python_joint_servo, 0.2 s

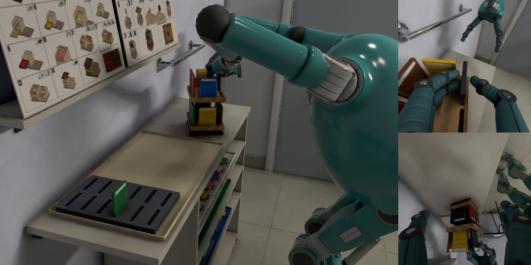R joints 100 59 -55 55 116 -96 -172, 619 -221 173, -14 55 -82, -97 -23 1, 126, tips 0 -75 146, 12 74 147, -12 74 147. L joints 136 62 -108 123 -145 28 -7, 539 -34 213, 54 -65 -54, -77 -64 0, 20, tips 0 19 146, 12 -18 147, -12 -18 147. Torso joints 385. Base. Camera -140 1273 611, 46 -79 -40, -86 -51 3
right.servo_j([1.754, 1.036, -0.966, 0.953, 2.029, -1.670, -3.002])
right.gripper.move(0.126)
right.move_thumb(0.000, -0.075, 0.146)
right.move_index(0.012, 0.074, 0.147)
right.move_middle(-0.012, 0.074, 0.147)
left.servo_j([2.381, 1.087, -1.893, 2.148, -2.526, 0.485, -0.118])
left.gripper.move(0.020)
left.move_thumb(0.000, 0.019, 0.146)
left.move_index(0.012, -0.018, 0.147)
left.move_middle(-0.012, -0.018, 0.147)
torso.move(0.385)
base.move(0.000, 0.000, 0.000)

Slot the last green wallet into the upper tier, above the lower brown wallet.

right.servo_j([1.753, 1.038, -0.966, 0.956, 2.029, -1.670, -3.001])
left.servo_j([2.445, 1.096, -1.914, 2.146, -2.451, 0.464, -0.151])
left.move_index(0.012, -0.017, 0.147)
